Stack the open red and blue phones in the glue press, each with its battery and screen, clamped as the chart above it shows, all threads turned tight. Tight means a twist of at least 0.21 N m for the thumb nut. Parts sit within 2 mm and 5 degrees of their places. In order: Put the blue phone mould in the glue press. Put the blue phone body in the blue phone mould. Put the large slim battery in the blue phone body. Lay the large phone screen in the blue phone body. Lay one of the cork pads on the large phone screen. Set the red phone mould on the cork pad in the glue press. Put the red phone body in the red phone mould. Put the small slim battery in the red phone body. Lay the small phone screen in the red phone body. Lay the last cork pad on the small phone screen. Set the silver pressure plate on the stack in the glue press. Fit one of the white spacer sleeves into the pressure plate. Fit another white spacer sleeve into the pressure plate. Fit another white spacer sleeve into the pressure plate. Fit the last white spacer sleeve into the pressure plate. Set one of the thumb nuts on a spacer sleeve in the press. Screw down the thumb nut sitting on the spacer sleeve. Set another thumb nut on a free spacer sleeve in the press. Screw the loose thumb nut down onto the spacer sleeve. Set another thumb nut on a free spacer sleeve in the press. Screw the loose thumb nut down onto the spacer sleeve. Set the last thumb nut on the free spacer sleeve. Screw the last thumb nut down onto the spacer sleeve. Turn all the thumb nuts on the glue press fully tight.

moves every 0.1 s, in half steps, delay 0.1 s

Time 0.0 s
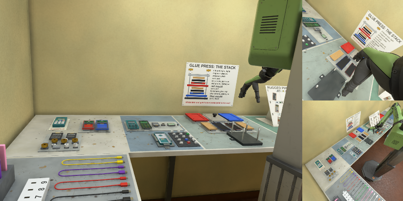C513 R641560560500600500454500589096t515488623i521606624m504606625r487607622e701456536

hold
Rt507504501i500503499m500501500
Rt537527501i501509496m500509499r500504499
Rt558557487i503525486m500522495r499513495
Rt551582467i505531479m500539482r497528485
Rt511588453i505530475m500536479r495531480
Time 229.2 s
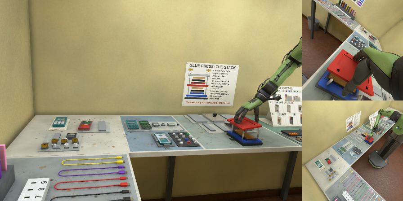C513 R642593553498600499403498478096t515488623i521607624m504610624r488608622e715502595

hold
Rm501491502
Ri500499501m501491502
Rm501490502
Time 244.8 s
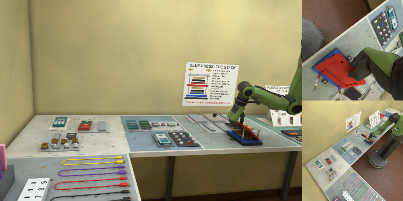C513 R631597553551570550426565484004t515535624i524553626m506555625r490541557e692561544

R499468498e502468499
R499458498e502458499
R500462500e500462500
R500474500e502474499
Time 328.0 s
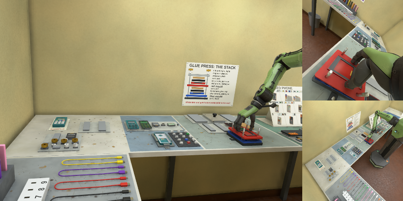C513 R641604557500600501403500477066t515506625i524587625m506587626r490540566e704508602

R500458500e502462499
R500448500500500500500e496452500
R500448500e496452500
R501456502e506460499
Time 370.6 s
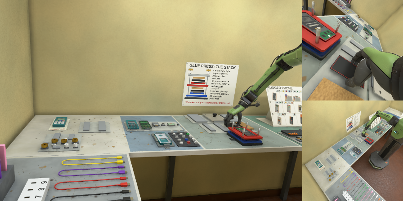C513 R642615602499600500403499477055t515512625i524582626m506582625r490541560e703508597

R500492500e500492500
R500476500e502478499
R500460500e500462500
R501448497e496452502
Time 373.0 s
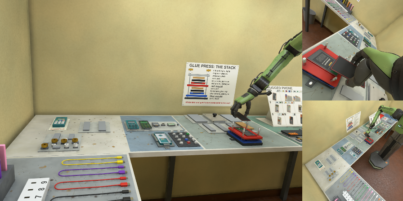C513 R640589571498600508402500478055t514512625i524582626m506582625r490542559e711488594

R502468427504500500500
R504468441
R504474455502500499500
R505480467502500499500
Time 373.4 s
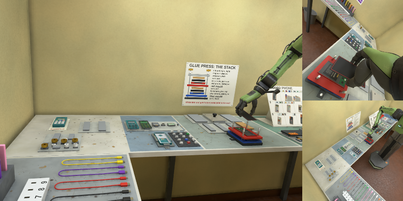C513 R640582558498599511402501478055t514512624i524582626m506582625r490542559e713490593

R503488481
hold
hold
hold
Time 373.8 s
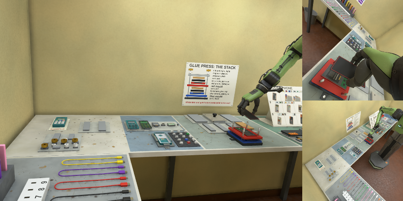C513 R641581556498599512402501478055t514512624i524582626m506582625r490542559e714490592

hold
R500500500
hold
Rt501506500m500497500
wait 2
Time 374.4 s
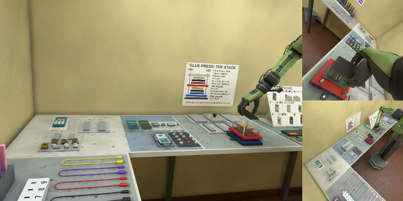C513 R641581556498599512402501478055t514512624i524582626m506582625r490542559e714490592

R500504500e502508499
R500516500e502520499
R499532498e504534498
R499546498e506550495
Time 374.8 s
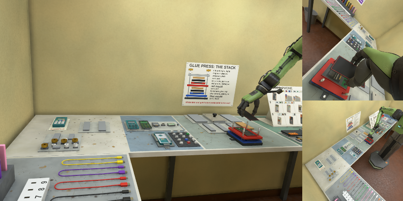C513 R641584556498599512402501478055t514512624i524582626m506582625r490542559e714494592

R497554499e516560491
R497554499e514558492
R497550499e506552495
R497548499501500497500e502546499
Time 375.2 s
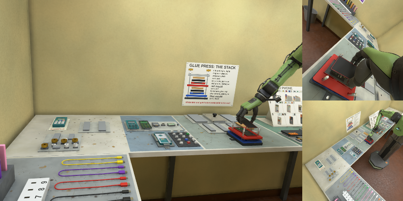C513 R641596556497599512402500478055t514512624i524582626m506582625r490542559e716506591

R497544499e496540502
R499532498e483528510
R498516496e486512508
R499504498
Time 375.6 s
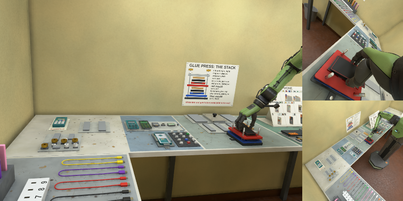C513 R641603556498599512402501479055t514512624i524582626m506582625r490542559e714512592

hold
hold
hold
hold
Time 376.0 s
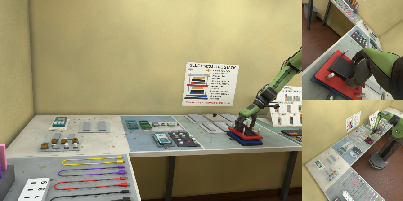C513 R641603556498599512402501478055t514512624i524582626m506582625r490542559e714512592

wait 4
R500502500
R502504499501500502500
R501504497
hold
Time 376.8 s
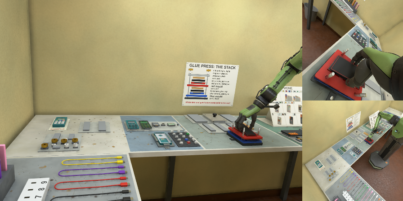C513 R641603556498599512402500479055t514512624i524582626m506582625r490542559e716514591

hold
hold
hold
R500498500502502499500
R500498500504502500500
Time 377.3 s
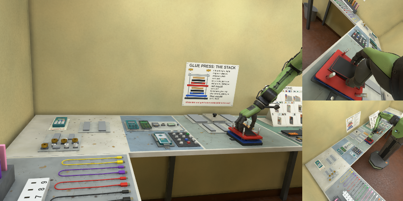C513 R641603556497599512402500479055t514512624i524582626m506582625r490542559e716514591

R499498498t502506500
R501498497503500501500
R501498497507498501500
R500498496512500501500
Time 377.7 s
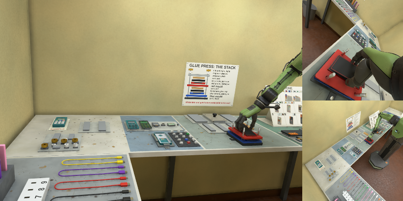C513 R641603556497599515402500479055t515512624i524582626m506582625r490542559e718516589

R500498496510500502500
R500498496
Rt499506500
R500500500
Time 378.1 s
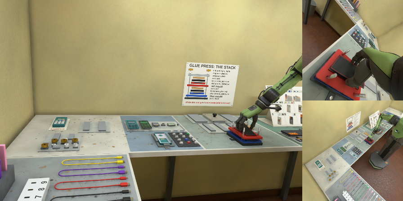C513 R641602555496598520402501479055t516512624i524582626m506582625r490542559e721520587

hold
hold
hold
hold
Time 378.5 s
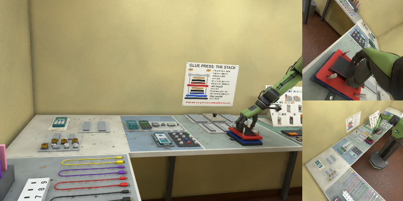C513 R641602555496598520402501479055t515512625i524582626m506582625r490542559e721520587

hold
R500498500
hold
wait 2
R500498500498500501500
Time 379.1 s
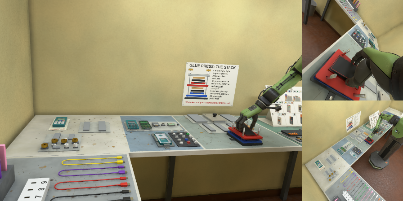C513 R641602555496598520402501479055t515512625i524582626m506582625r490542559e721520587

R501500502496500500500
R502500504495500498500
R502500504493500499500
R499500503493500499500
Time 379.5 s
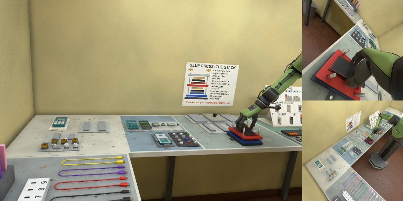C513 R641602556497599517402501479055t515512625i524582626m506582625r490542559e718516589

R501502502493500499500
R500502500
hold
hold
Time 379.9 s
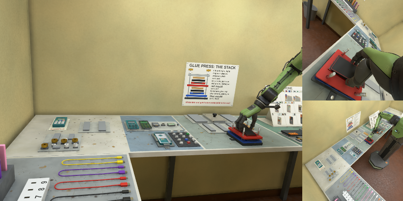C513 R641603556498599513402500479055t515512625i524582626m506582625r490542559e717514591

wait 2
R497498499
R497496499
R497496499
hold
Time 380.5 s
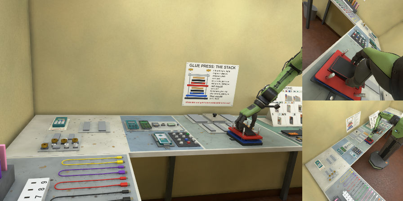C513 R641602556498599513402501479055t515512625i524582626m506582625r490542559e716513591

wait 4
R502500499
hold
hold
R500500500
hold
hold
R500502500e496502502
R500508500e496508502
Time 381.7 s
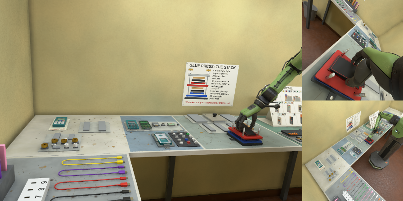C513 R641602556498599514402501479055t515512625i524582626m506582625r490542559e716514591

R500510500t499506499e496512502
R499506498e498508501
Re498502501
R500500500
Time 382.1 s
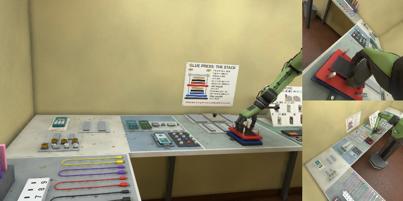C513 R641604556498599513402501479055t514512624i524582626m506582625r490542559e716515591

hold
R500500500
hold
hold
hold
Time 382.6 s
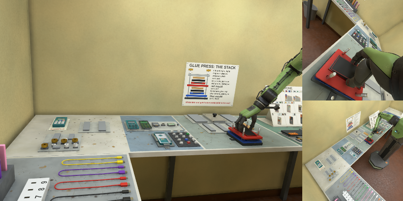C513 R641604556498599514402501479055t514512624i524582626m506582625r490542559e716515591

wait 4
R502500499497500499500
R501502497t501506500
hold
hold
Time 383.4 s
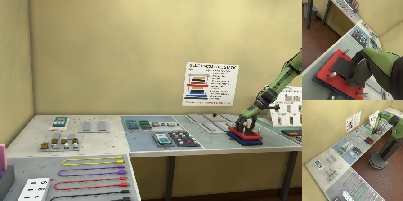C513 R641604556498599512402501479055t514512624i524582626m506582625r490542559e716515591

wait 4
Rt501503500i500498500m500499500
Rt499500500i500499500m500499500
Rt500498500i500502500m500502500
Rt500497500i500503500m500503500
Rt500498500
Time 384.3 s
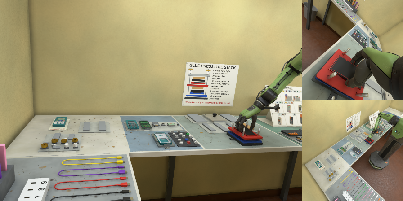C513 R641604556498599512402501479059t514510624i524584626m507584626r490542559e716515591

Rr500499501
Rt501499500r500499504
Rr500499505
Rr500499505
hold
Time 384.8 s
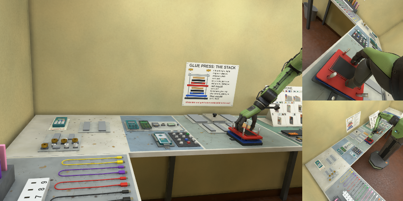C513 R641604555498599512402501479062t515509624i524585626m507585626r490541563e716515591

Rr500499502
hold
hold
R500496500
R500486500e498484501
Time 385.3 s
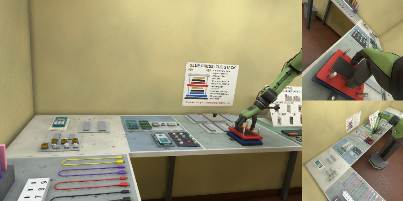C513 R641604556498599512402501479062t515509624i524585626m507585626r490540566e715514592

R500470500e502470499
R502456499498500501500e498456501
R502446499e488444508
R500444500e486444508
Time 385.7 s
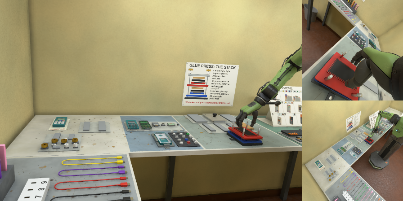C513 R641595555499599512402501479062t515509624i524585626m507585626r490540566e714505592

R501448502e493450503
R503450503e496452502
R503452501e498454501
R503452501e502456499
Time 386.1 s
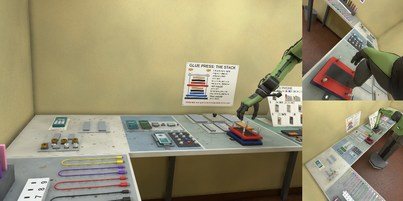C513 R641585555499599512402502479062t515509624i524585626m507585626r490540566e713494593

R503456501e507462497
R503466501e517472490
R501482502e514488492
hold
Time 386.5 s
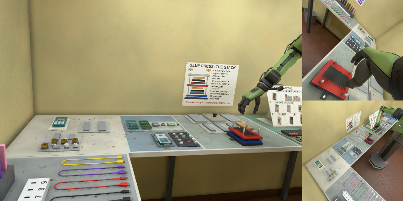C513 R641578555498599512402501479062t515509624i524585626m507585626r490540566e716488591

hold
hold
hold
R503518521t500499500i500501500
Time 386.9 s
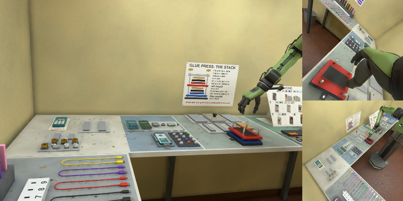C513 R641578556498599512402500479062t515509624i524585626m507585626r490540566e715488592

R505538546497500499500
R510550568496500500500
R516552580495500498500
R523548586495500498500
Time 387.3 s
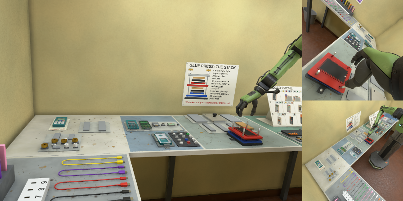C513 R643587568498600509402500479063t515508624i524586626m507585626r490540566e715488592

R528542588494500501500
R533536588494500501500
R540528589496500500500
R543518586496498500500
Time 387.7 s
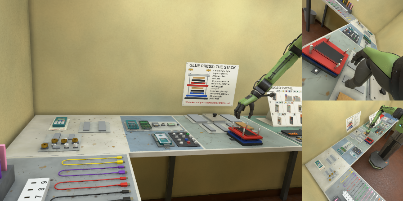C513 R650595587498600504402499478063t515508624i524586626m507585626r490540566e715487592

R543510582496498500500
R540504570497500499500
R536500556497500499500
R528498542497500499500
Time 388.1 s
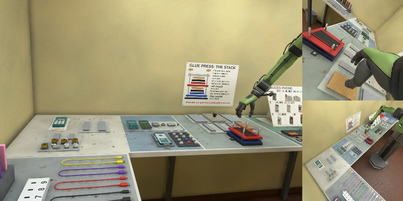C513 R659596602499600501403499478063t515508624i524586626m507585626r490540566e715486592

R521498532
R512498517
hold
hold
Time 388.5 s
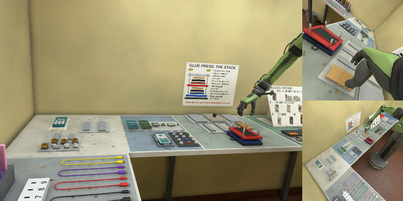C513 R662596607499600500403499478063t515508624i524586626m507585626r490540566e715486592

hold
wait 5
R500504500
R500516500e500518500
R500534500e502534499
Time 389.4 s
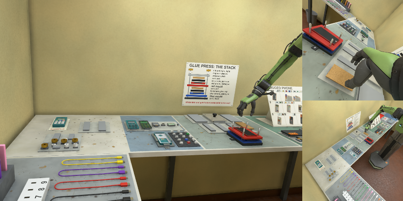C513 R662597607499600501403499478063t515508624i524586626m507585626r490540566e715488592

R500548500e504548498
R498556501e506554495
R498556501e508554494
R498552501e504550498
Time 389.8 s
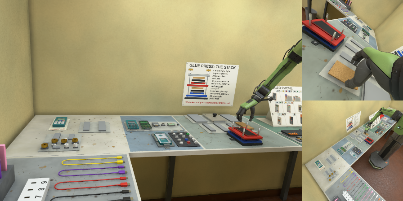C513 R662608606498600501402499478063t515508624i524586626m507585626r490540566e716499592

R498540501e495540502
R496524502e492524506
R498508501
hold
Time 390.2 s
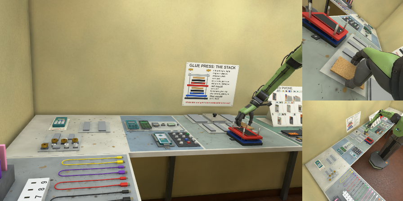C513 R662614607499600500403499478063t515508624i524586626m507585626r490540566e715504592

hold
hold
hold
hold
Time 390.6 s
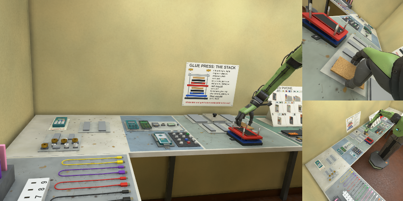C513 R662614607499600501403499478063t515508624i524586626m507585626r490540566e715504592

Rt500504500i500497500m500496500
Rt500505500i500496500m500495500
Ri500496500m500495500
Rt500504500i500495500m500495500
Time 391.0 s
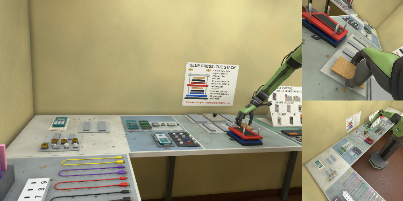C513 R662614607499600501403499478056t515511624i524582626m506582626r490540566e715504592

Rt501500500i500500499m500499500
Rt501505500i500499500m500498499r500500499
Rt501508500i500498500m500497499r500500497
hold
Rt500507499i499496499m500496499r500500497
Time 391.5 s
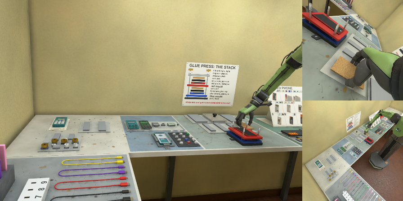C513 R662614607499600501403499478055t515512625i524582625m507581625r490540564e715504592

Rm500495499r500500497
Rt499507499i500496500
R502498499r500501497
R502490499e500490500
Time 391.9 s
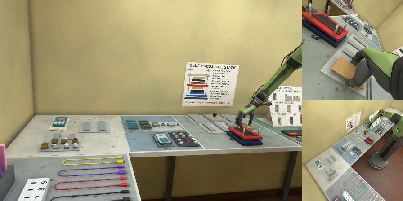C513 R662614607499600501403499478055t515512624i524581625m507581625r490540560e715504592

R500476500e500476500
R499458498r500501498e496460502
R499446498e494450505
R501442497e494446505
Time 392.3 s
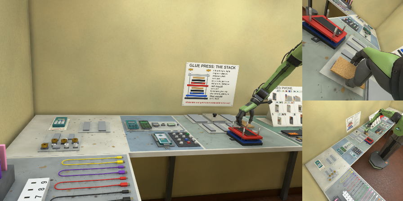C513 R662608607499600500403499477055t514512624i524581625m507581625r490541558e715496593

R502444499e495450502
R502448499e498452501
R504450498e500456500
R503460497e506462495
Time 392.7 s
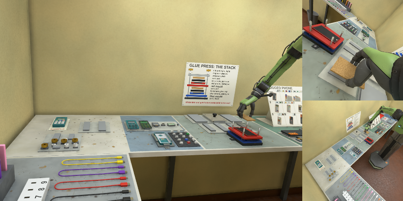C513 R662597607500600499403500477055t514512624i524581625m507581625r490542557e714486593

R501476497e506478495
R501492497501500502500e504494498
R500502500t501508500m500496500r500501500e500502500
hold
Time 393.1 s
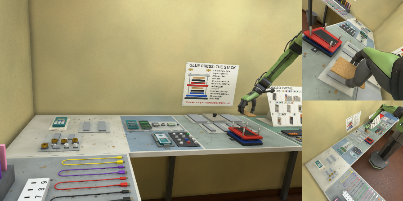C513 R662593606499600500403499477055t514512624i524581625m507581625r490542557e715483592

hold
R483498477
R465498450
R453494429
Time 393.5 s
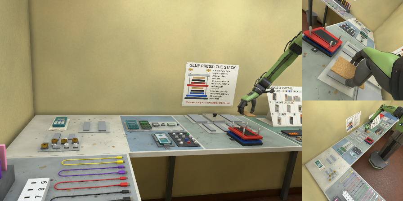C513 R660593603499600500403499477055t515512624i524581626m507581626r490543557e715483592

R450490422499500498500
R451484415
R456478412498500501500
R460472411
